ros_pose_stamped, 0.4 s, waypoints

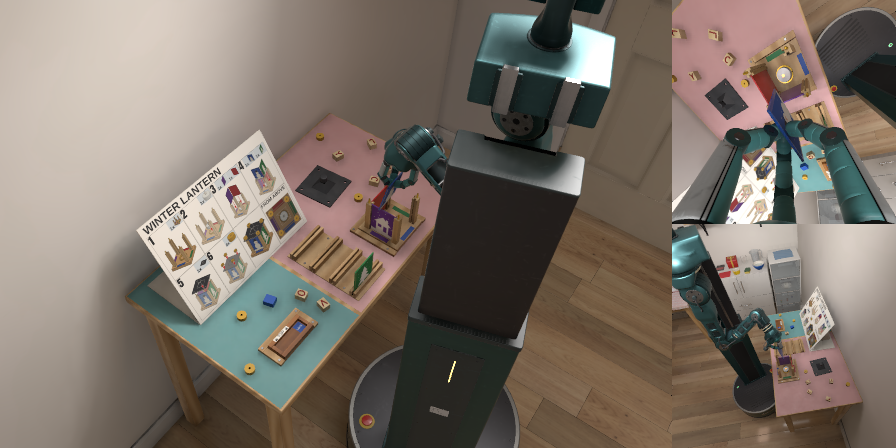R 212 250 241, 7 16 -98, -97 -23 -11, 0, tips 0 -7 151, 9 5 151, -6 3 151. Base. Camera -913 44 1469, 60 19 -78, 31 -95 1
pose: {position: {x: 0.2124, y: 0.2501, z: 0.2408}, orientation: {x: -0.785, y: 0.613, z: 0.022, w: 0.086}}
gripper: {position: 0.0000}
thumb: {thumb_x: 0.0000, thumb_y: -0.0066, thumb_z: 0.1514}
index: {index_x: 0.0095, index_y: 0.0055, index_z: 0.1515}
middle: {middle_x: -0.0059, middle_y: 0.0034, middle_z: 0.1512}
base: {forward: 0.0000, left: 0.0000, turn_left: 0.000}

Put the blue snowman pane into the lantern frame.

pose: {position: {x: 0.2447, y: 0.2138, z: 0.2254}, orientation: {x: -0.778, y: 0.628, z: -0.008, w: -0.021}}
gripper: {position: 0.0044}
thumb: {thumb_x: 0.0000, thumb_y: 0.0077, thumb_z: 0.1427}
index: {index_x: -0.0095, index_y: -0.0055, index_z: 0.1388}
middle: {middle_x: 0.0127, middle_y: -0.0068, middle_z: 0.1377}
base: {forward: 0.0001, left: 0.0000, turn_left: 0.000}
